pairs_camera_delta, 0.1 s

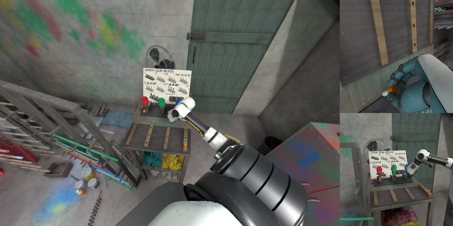R 43 43 839, 18 14 97, -88 46 10, 6, tips 16 37 123, 25 58 125, 7 59 125, -10 43 56, -22 42 51. Base. Head -40 45. Camera 1538, 0 -70 -71

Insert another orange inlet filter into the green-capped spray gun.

position x=-31 y=-8 z=+13 rotation rx=+13.5 ry=+1.2 rz=-6.6 grip=-6 thumb thumb_x=+3 thumb_y=+27 thumb_z=-12 index index_x=-5 index_y=-13 index_z=-6 middle middle_x=-1 middle_y=-14 middle_z=-7 ring ring_x=+0 ring_y=+0 ring_z=+0 little little_x=+1 little_y=+0 little_z=+1 | base forward=+0 left=+0 turn_left=+0.0
